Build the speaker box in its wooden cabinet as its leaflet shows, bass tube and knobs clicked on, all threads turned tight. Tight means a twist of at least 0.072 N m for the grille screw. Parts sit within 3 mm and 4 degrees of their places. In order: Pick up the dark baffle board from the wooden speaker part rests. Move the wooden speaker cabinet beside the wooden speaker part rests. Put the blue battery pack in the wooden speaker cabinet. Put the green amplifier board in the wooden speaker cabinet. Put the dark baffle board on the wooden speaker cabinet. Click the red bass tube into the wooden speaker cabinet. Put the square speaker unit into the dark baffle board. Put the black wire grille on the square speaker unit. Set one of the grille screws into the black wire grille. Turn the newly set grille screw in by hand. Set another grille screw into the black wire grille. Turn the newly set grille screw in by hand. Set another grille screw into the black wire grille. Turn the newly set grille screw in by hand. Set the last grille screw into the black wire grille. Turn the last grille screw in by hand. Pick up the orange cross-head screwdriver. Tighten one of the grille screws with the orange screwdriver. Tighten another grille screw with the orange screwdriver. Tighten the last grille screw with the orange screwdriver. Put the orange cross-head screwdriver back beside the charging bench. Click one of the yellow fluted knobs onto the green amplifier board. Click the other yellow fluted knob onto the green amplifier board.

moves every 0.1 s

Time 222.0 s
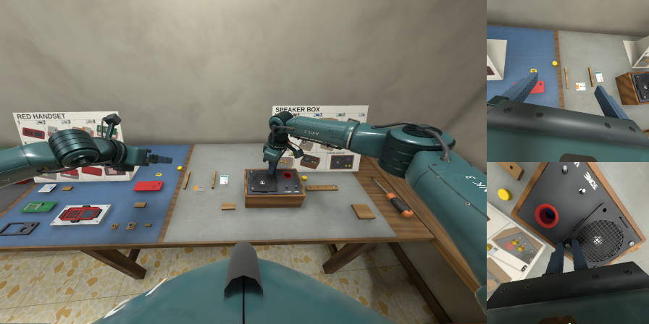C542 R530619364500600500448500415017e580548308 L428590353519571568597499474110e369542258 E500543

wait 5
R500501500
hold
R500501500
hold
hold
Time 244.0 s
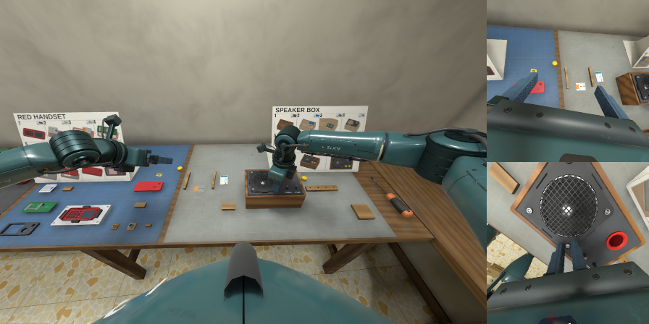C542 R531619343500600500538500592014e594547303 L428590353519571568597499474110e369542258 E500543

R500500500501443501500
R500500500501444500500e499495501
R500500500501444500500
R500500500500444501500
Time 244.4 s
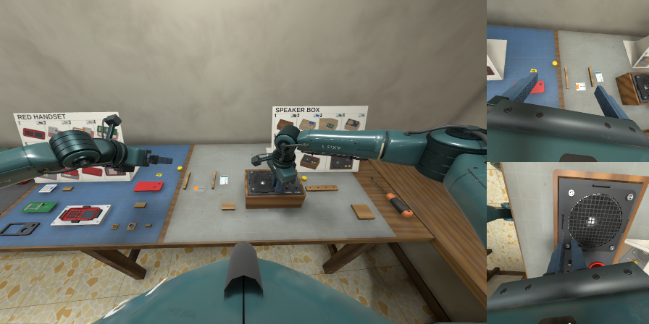C542 R531619343500600501457499590014e593546303 L428590353519571568597499474110e369542258 E500543

R500500500500443501500
R500500500501443501500
R500500500501444501500
R500500500501444500500
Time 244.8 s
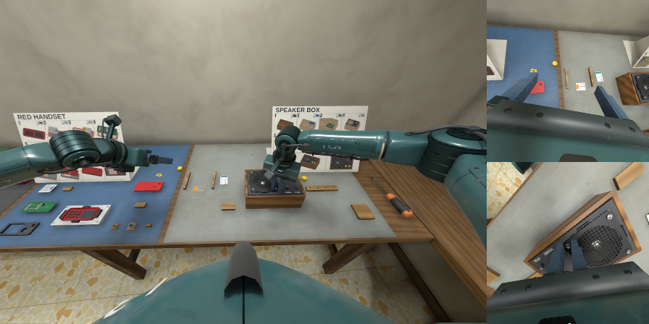C542 R531619343499600500404499529014e594546303 L428590353519571568597499474110e369542258 E500543

R500500500501444500500e499497501
R500500500500443500500
R500499500500443501500
R500500500500447501500
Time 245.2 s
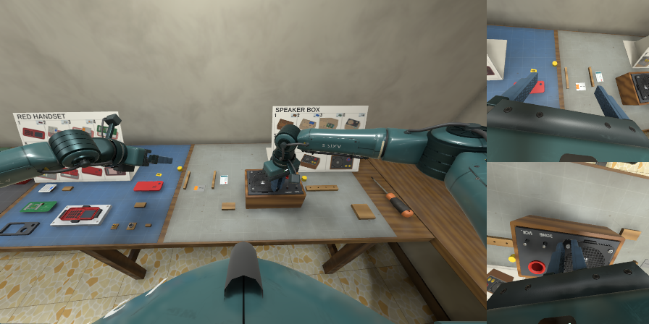C542 R531619343500600500414500449014e593545303 L428590353519571568597499474110e369542258 E500543

R500500500501467500500
R500500500500487500500
R500500500500498500500
hold
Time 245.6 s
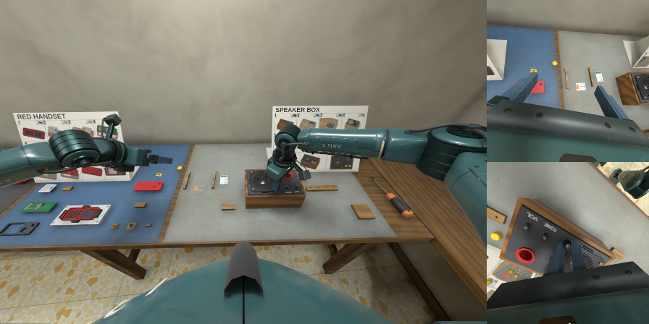C542 R531619343500600500433499426014e593545303 L428590353519571568597499474110e369542258 E500543

hold
R500500500500500500486
hold
hold
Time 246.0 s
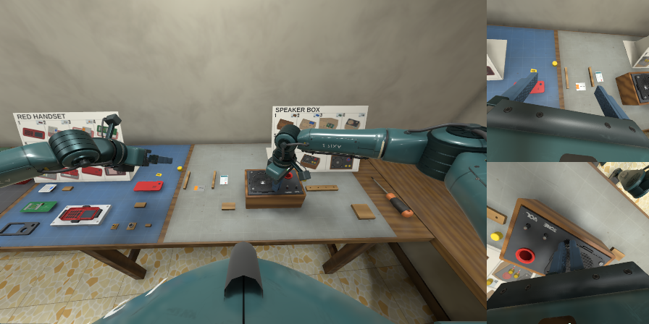C542 R531619343500600500433500426008e593545303 L428590353519571568597499474110e369542258 E500543

hold
R500500500500504500500
R500500500500523500500e500498500
R500500500499544499500
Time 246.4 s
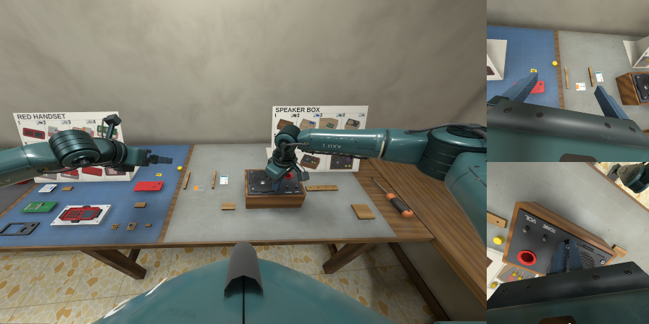C542 R531619343500600500423500436007e593545303 L428590353519571568597499474110e369542258 E500543

R500500500499554499500
R500500500499556499500
R501500500500556500500
R501500500500557500500
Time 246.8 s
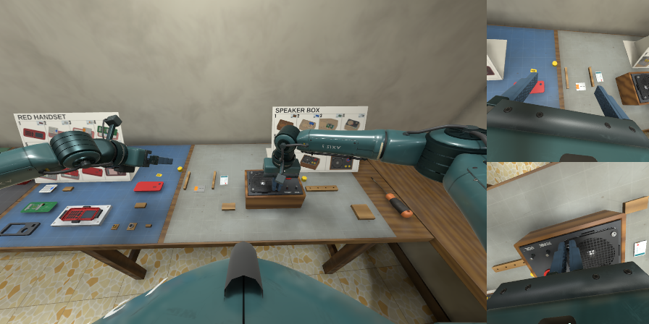C542 R531620343500600500401500511007e593546303 L428591353519571568597499474110e369542258 E500543

R501500500499557499500e499499501
R501500500499557499500
R501500500499557499500
R501500500499556499500
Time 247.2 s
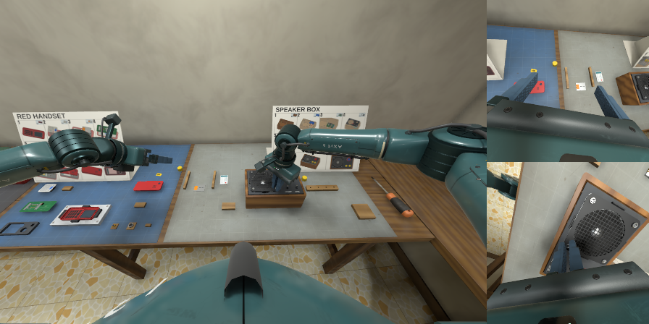C542 R531619343500600500442500581007e594546303 L428590353519571568597499474110e369542258 E500543

R501500500499556499500
R501500500499557499500
R501500500499557499500
R501500500499556499500
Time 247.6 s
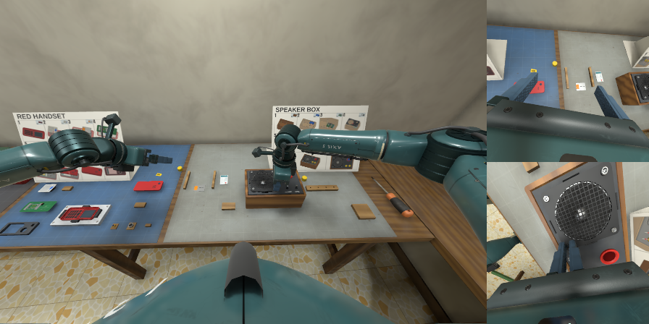C542 R531619343499600500521500598007e594547303 L428590353519571568597499474110e369542258 E500543

R501500500499556499500
R501500500499557499500
R501500500499557499500e500498500
R501500499499557498500
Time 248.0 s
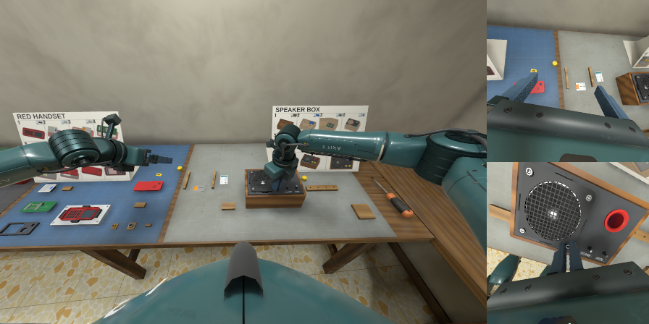C542 R531619343499600500586500551007e594548303 L428590353519571568597499474110e369542258 E500543

R501500499499557498500
R501500499499556499500
R501500499499556499500
R501500499499556499500
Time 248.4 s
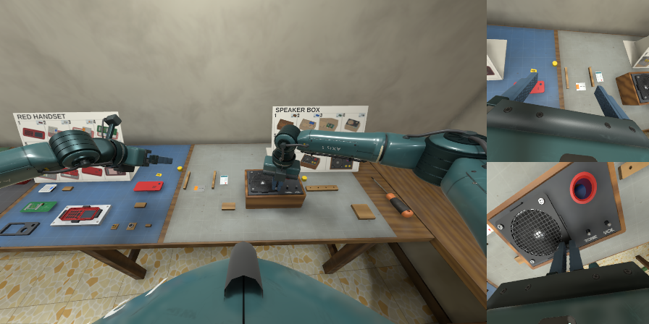C542 R531619343500600500595500470007e594549303 L428590353519571568597499474110e369542258 E500543

R501500499499557499500
R501500499499557499500
R501500499499556499500
R501500500499556499500
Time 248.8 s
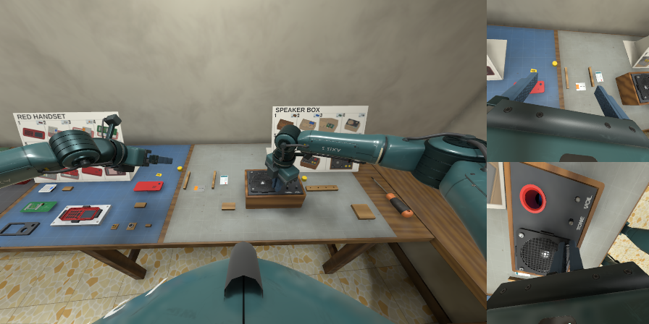C542 R531619343500600500542500409007e594550302 L428590353519571568597499474110e369542258 E500543

R501500500499557499500e500500500
R501500500499553499500
R501500500499533499500
R501500500499513500500
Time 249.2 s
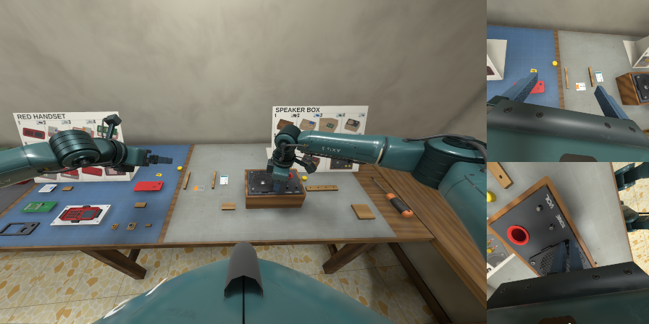C542 R531619343500600500474500403007e594551302 L428590353519571568597499474110e369542258 E500543

hold
hold
R501500500500499499510
R501500500500499499507
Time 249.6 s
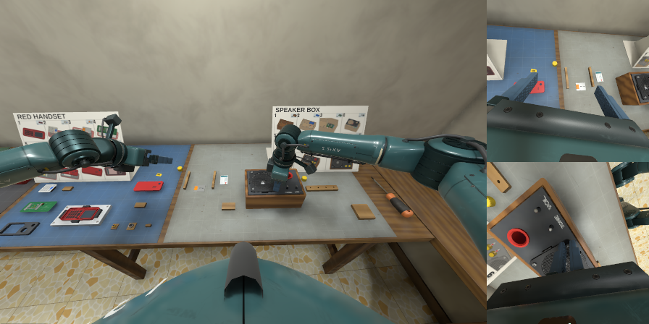C542 R531619343500600500472500404013e594551302 L428590353519571568597499474110e369542258 E500543

hold
hold
hold
hold
R499500500500496500500
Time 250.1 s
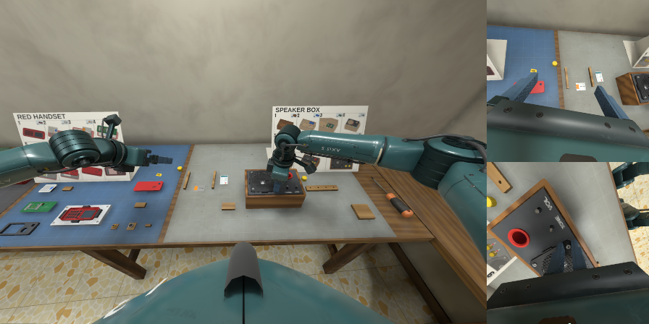C542 R531619343500600500473500404014e594551302 L428590353519571568597499474110e369542258 E500543

R499500500500477501500
R500500500501456501500
R501500500501446501500
R500500500501444501500
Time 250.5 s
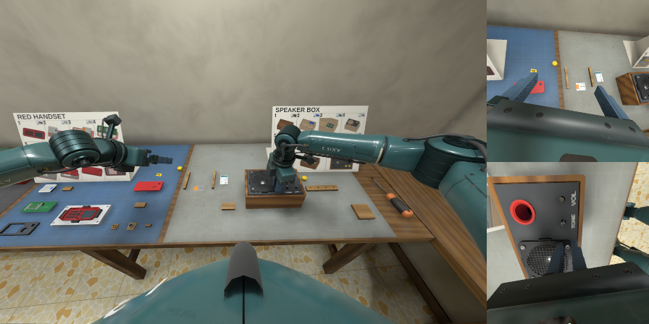C542 R531619343500600500535500406014e594550302 L428590353519571568597499474110e369542258 E500543

R500500500501443500500
R500500500501443500500e498494502
R500500500500443501500
R500500500500444501500
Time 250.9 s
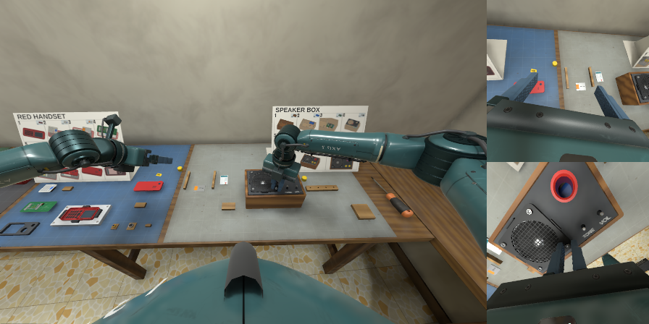C542 R531619343500600500593500463014e594549303 L428590353519571568597499474110e369542258 E500543

R500500500501444501500
R500500500501443501500
R500500500501443501500
R500500500501444501500e499496501
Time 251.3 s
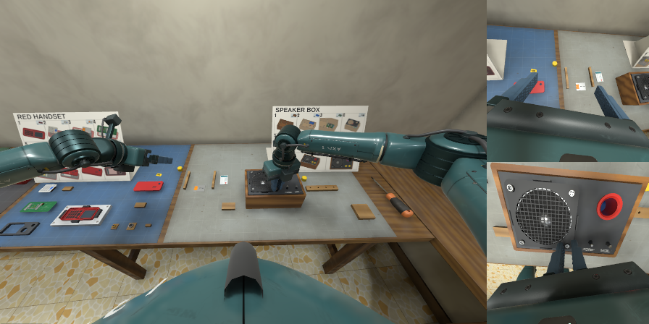C542 R531619343500600500590500544014e594548303 L428590353519571568597499474110e369542258 E500543

R500500500501444500500
R500500500501443500500
R500500500500443501500
R500500500500444501500
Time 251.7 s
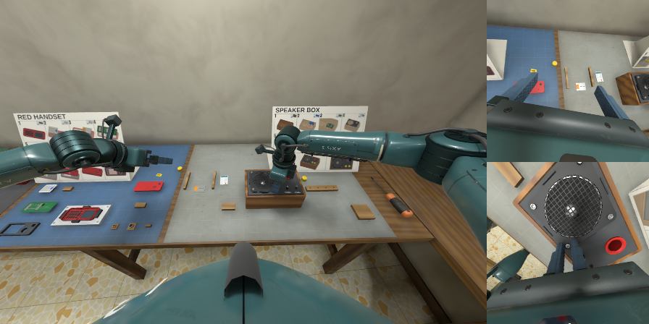C542 R531620343500600500528500596014e594547303 L428591353519571568597499474110e369542258 E500543

R500500501501444501500
R500500500501443501500e498495502
R500500500501443501500
R499500500501443500500
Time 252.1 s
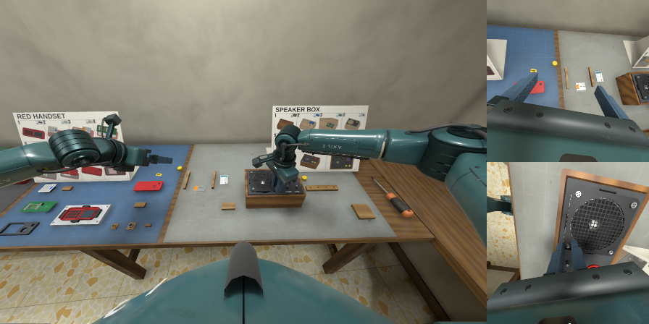C542 R531619343500600500448499585014e594546303 L428590353519571568597499474110e369542258 E500543

R500499500501444500500
R500500500500444501500
R500500500500444501500
R500500500501443500500
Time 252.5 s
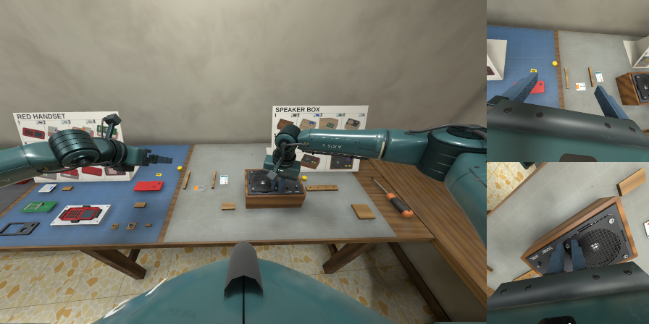C542 R531619343499600500402499519014e593546303 L428590353519571568597499474110e369542258 E500543

R500500500501443500500
R500500500500444501500e500496500
R500500500500444501500
R500500500501447501500
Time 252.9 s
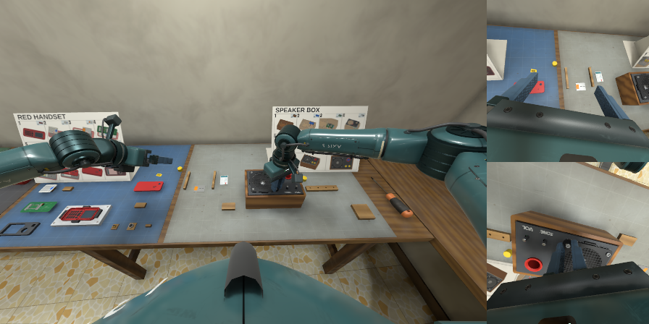C542 R531619343500600500420499441014e593545303 L428590353519571568597499474110e369542258 E500543

R500501499501466500500
hold
hold
hold
R500500500500500500486
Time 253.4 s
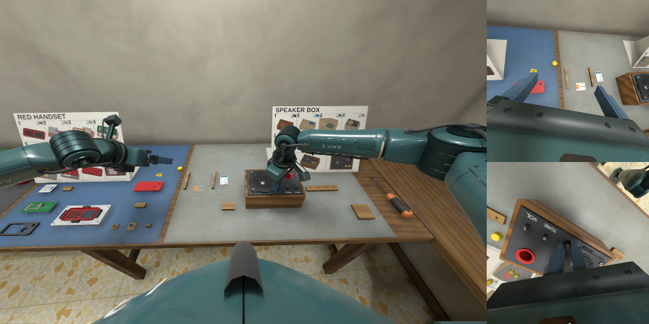C542 R531620343500600500433500426014e593545303 L428590353519571568597499474110e369542258 E500543

hold
hold
hold
R500500500499513500500
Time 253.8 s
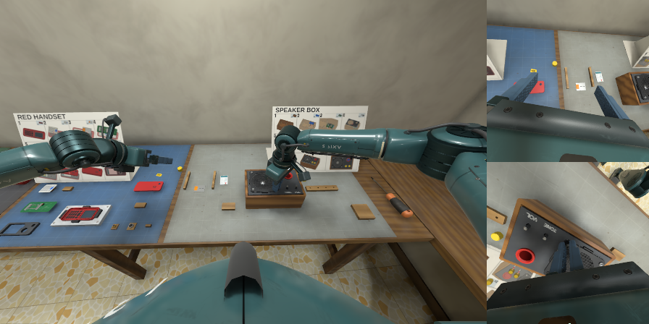C542 R531620343500600500432500427008e593545303 L428590353519571568597499474110e369542258 E500543

R500500500499535500500
R500500500499550499500
R500500500500556499500
R500500501500557499500e500499500
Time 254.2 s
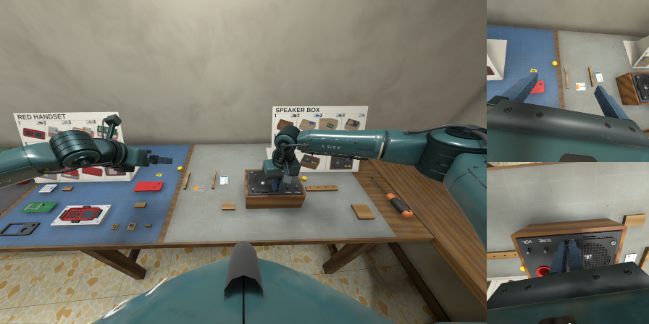C542 R531619343500600500400500491008e593546303 L428590353519571568597499474110e369542258 E500543

R500500501499557500500
R501500501499556500500
R501500501500556499500
R501500501500557499500
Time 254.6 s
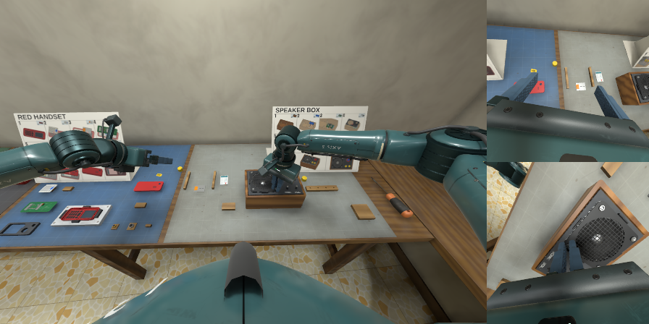C542 R531620343500600500426500567008e593546303 L428591353519571568597499474110e369542258 E500543

R501500500500557499500
R501500500499557499500e500500500
R501500500499556499500
R501500500499556499500
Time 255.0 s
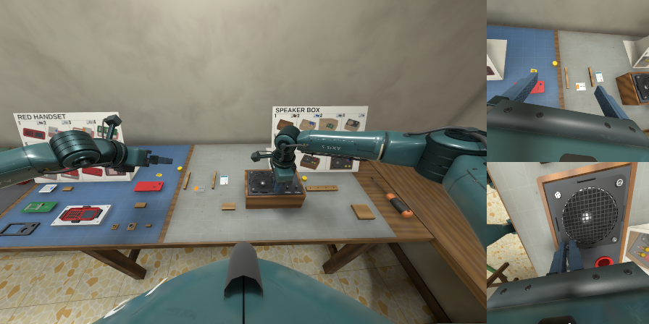C542 R531620343500600500500500600008e594547303 L428591353519571568597499474110e369542258 E500543

R502500500499557499500
R502500500499557499500
R502500500499556499500
R501500499499556499500e499498501
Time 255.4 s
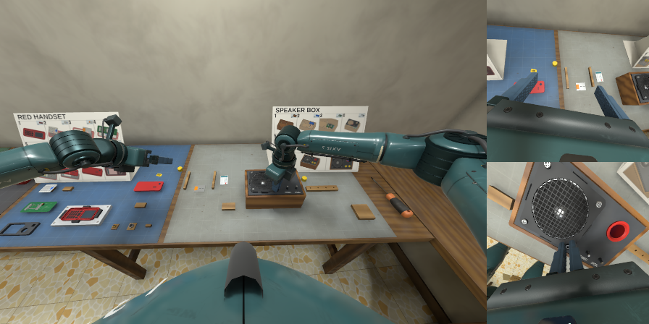C542 R531620343499600500574500568008e594548303 L428591353519571568597499474110e369542258 E500543

R501500499499557499500
R501500499499557499500
R501500499499556499500
R501500499498556499500
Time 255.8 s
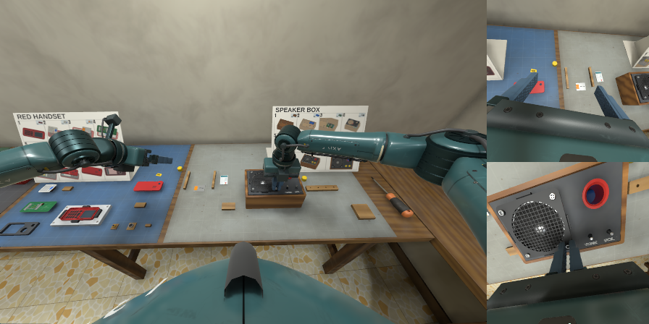C542 R531619343500600501600500491008e594548303 L428590353519571568597499474110e369542258 E500543

R501500499498557499500
R501500499499557499500
R501500499499556499500
R500500499499556499500
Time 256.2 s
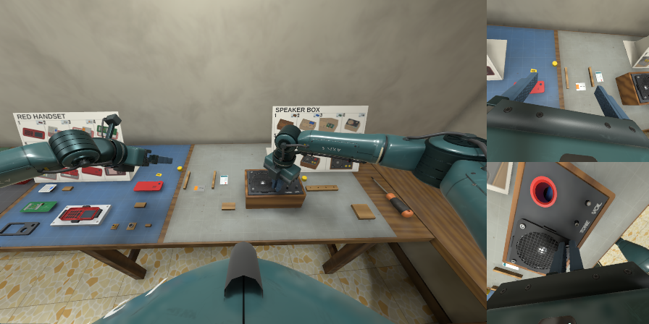C542 R531619343500600500560500420008e594549302 L428590353519571568597499474110e369542258 E500543

R500500499499557499500
R500500499499557499500
R500500499499556499500e500499500
R500500500499544500500
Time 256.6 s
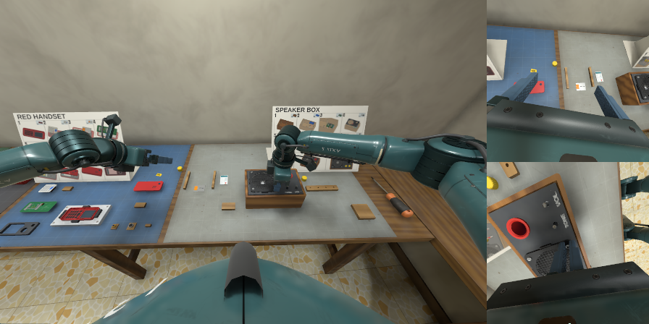C542 R531619343500600500483500401008e594551302 L428590353519571568597499474110e369542258 E500543

R500500500499522500500
hold
hold
R500500500500500500510
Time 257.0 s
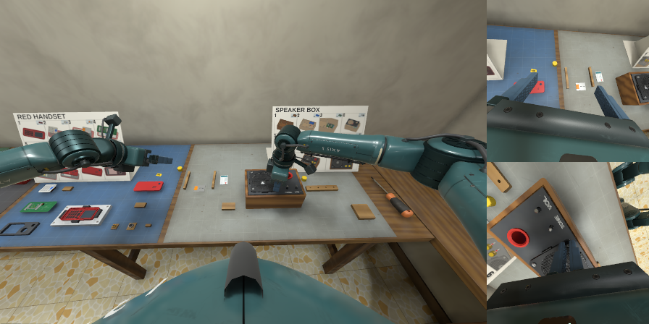C542 R531619343500600500472500404008e594551302 L428590353519571568597499474110e369542258 E500543

R500500500500500500507
hold
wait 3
R500500500500496500500
R500500500500478500500
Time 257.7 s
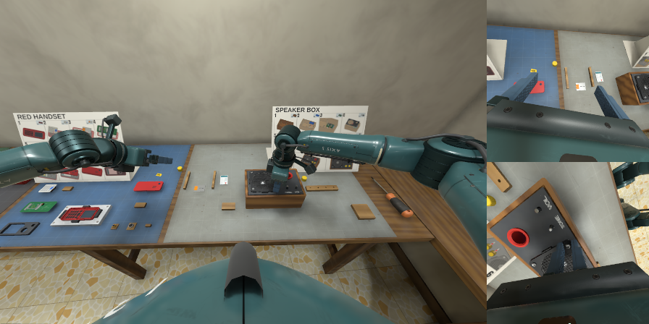C542 R531619343500600500474500403015e594551302 L428590353519571568597499474110e369542258 E500543

R500500500500459501500
R500500500501450501500
R500500500501448501500
R500500500501447500500
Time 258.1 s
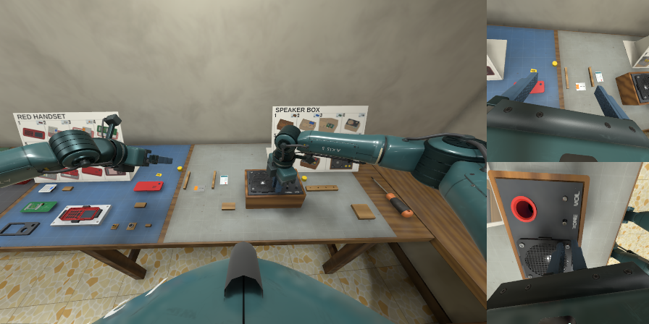C542 R531619343500600500540500408015e594550302 L428590353519571568597499474110e369542258 E500543

R500500500501447500500
R500500500501447501500e500493501
R500499500500447501500
R500499500500447501500
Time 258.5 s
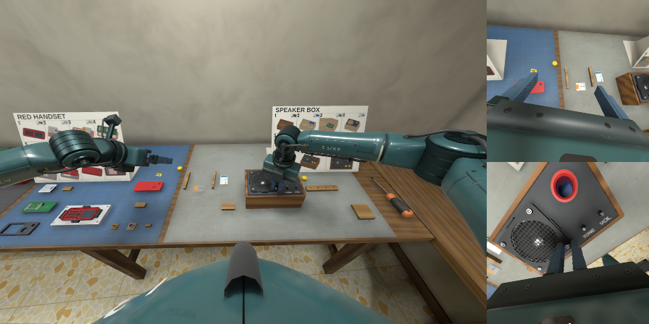C542 R531619343500600500593500463015e594548303 L428590353519571568597499474110e369542258 E500543

R500500500501447500500
R500500500501447501500
R500500500501447501500
R500500500501447501500
